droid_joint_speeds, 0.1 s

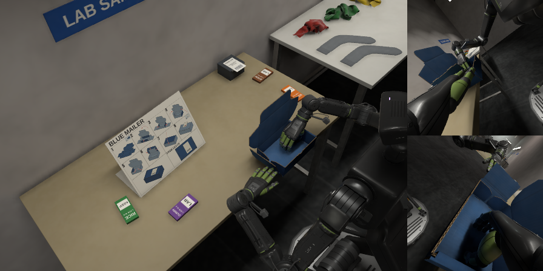R joints 50 30 -47 103 80 -83 -35, 428 -52 867, 1 0 -100, -1 100 0, 58, tips 15 10 124, 22 83 125, 4 83 125, -13 86 122, -28 88 109. L joints 2 47 13 112 106 -89 -59, 349 262 891, 6 -37 -93, -16 91 -38, 29, tips 55 -104 74, 26 -144 96, 4 -152 103, -18 -145 97, -40 -123 85. Torso joints 369. Base. Camera -117 914 2186, 51 -40 -76, -68 -73 -7

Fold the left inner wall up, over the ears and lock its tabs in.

[0.00, 0.00, 0.00, 0.00, 0.00, 0.00, 0.00, 0.36, 0.000, 0.000, 0.000, 0.000, 0.000, 0.000, 0.000, 0.000, 0.000, 0.000, 0.000, 0.000, 0.000, 0.000, 0.000, 0.83, 0.00, -0.64, -0.07, 0.08, -0.16, 0.30, 0.68, 0.000, 0.000, 0.000, 0.000, 0.000, 0.000, 0.000, 0.000, 0.000, 0.000, 0.000, 0.000, 0.000, 0.000, 0.000, 0.000, 0.000, 0.000, 0.00]
